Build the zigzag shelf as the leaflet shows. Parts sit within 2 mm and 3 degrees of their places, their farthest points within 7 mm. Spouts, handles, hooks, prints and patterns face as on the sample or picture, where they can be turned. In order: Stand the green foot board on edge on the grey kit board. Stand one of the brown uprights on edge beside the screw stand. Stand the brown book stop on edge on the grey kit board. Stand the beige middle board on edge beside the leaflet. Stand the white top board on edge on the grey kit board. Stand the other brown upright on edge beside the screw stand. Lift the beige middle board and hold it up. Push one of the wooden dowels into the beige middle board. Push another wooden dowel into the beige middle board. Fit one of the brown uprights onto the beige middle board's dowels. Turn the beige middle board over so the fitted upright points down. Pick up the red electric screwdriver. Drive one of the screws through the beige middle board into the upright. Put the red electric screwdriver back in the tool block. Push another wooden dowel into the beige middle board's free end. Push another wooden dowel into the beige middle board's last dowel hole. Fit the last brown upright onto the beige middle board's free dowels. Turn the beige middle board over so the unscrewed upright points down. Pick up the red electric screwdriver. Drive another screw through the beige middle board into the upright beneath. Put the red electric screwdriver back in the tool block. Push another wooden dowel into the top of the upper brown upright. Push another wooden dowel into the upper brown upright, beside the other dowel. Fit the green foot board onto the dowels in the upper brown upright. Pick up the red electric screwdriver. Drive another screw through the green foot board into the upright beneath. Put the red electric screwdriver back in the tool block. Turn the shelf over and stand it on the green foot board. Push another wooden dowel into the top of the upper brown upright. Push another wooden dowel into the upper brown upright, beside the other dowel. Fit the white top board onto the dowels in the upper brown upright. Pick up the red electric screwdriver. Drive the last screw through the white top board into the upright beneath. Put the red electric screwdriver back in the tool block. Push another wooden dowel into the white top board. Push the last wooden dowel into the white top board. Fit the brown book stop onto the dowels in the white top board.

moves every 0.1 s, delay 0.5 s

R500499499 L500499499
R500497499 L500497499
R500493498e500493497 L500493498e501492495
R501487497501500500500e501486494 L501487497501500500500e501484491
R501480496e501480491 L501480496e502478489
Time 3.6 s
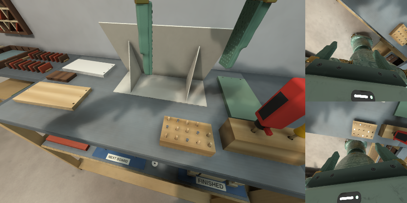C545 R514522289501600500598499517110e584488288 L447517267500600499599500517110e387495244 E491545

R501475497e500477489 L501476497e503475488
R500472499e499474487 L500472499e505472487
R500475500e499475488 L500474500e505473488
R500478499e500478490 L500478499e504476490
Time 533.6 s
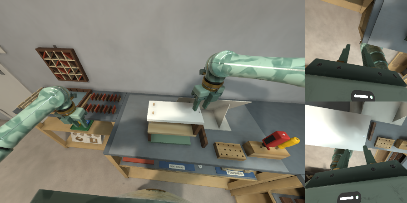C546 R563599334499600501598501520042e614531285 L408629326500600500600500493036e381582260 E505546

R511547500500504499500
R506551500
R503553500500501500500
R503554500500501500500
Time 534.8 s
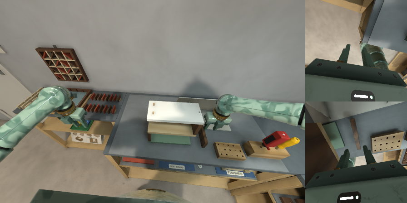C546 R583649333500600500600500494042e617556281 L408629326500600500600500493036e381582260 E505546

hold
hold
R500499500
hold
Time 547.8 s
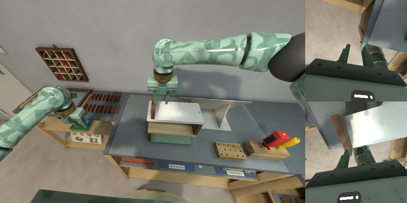C546 R516591333499600502600501495040e582523301 L408629326500600500600500493036e381582260 E505546

R510500495
R503500498
hold
hold
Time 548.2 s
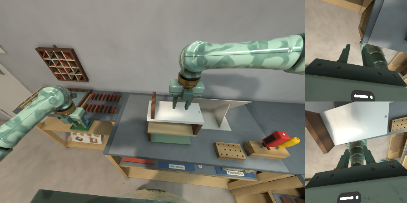C546 R533590326499600501600501495040e600521294 L408629326500600500600500493036e380582260 E505546

hold
hold
hold
hold
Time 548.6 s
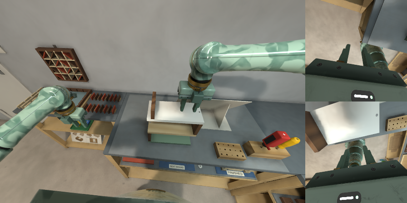C546 R537590324499600501600501495040e602521292 L408629326500600500600500493036e381582260 E505546

hold
hold
hold
hold
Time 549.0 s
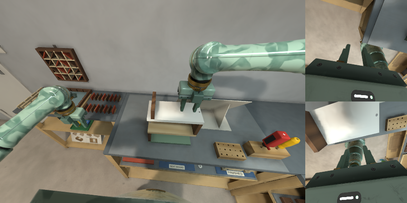C546 R537590324499600501600501495040e602521292 L408629326500600500600500493036e381582260 E505546

hold
hold
hold
hold
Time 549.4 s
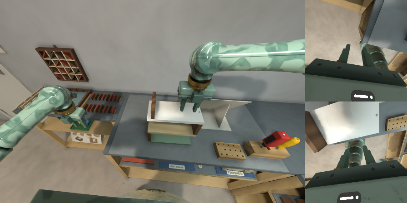C546 R537590324499600501600501495040e602521292 L408629326500600500600500493036e381582260 E505546

done
